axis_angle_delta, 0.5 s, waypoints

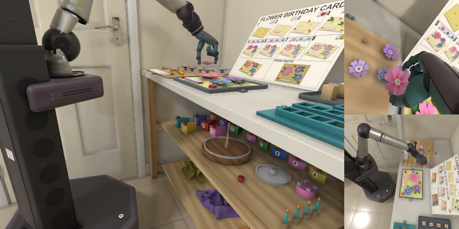R 547 -341 850, 1 -1 -100, 66 -75 1, 41, tips 15 8 125, 15 85 126, 6 43 68, -10 41 61, -21 40 55. Base. Camera -352 -697 901, 81 50 -31, 52 -85 0

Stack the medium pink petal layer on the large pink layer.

position: -11.3 -5.7 -0.4; rotation: 0.01 0.01 -1.00 15.5; gripper: 2.7; thumb: 0.0 0.3 0.0; index: 0.0 -0.3 0.0; middle: 0.0 0.0 0.1; ring: 0.0 0.0 0.0; little: 0.0 0.0 0.0
base: 0.0 0.0 0.0
